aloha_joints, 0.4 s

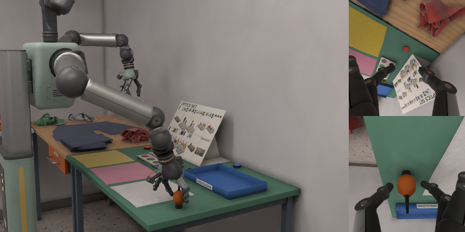R joints 100 111 -125 99 -46 0 -23, 326 -621 49, 34 6 -94, -17 99 0, 60, tips 0 -40 145, 23 103 129, 0 38 146, -23 103 129. L joints 121 50 -116 97 -73 23 -17, 573 276 306, 10 -20 -97, 91 42 1, 51, tips 0 35 145, 23 -102 129, 0 -34 147, -23 -102 129. Torso joints 783. Base. Camera -375 -1784 566, 50 85 -17, 86 -51 0
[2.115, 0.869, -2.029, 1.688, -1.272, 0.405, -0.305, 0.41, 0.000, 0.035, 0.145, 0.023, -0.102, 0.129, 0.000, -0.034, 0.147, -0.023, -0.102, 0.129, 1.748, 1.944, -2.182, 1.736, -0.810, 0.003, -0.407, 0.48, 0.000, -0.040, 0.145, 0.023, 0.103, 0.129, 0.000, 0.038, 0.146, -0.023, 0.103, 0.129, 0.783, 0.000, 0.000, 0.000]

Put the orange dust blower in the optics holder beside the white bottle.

[2.115, 0.869, -2.029, 1.688, -1.272, 0.405, -0.305, 0.42, 0.000, 0.036, 0.145, 0.023, -0.102, 0.129, 0.000, -0.033, 0.147, -0.023, -0.102, 0.129, 1.747, 1.944, -2.182, 1.736, -0.811, 0.003, -0.407, 0.37, 0.000, -0.032, 0.145, 0.023, 0.103, 0.129, 0.000, 0.031, 0.146, -0.023, 0.103, 0.129, 0.783, 0.000, 0.000, 0.000]
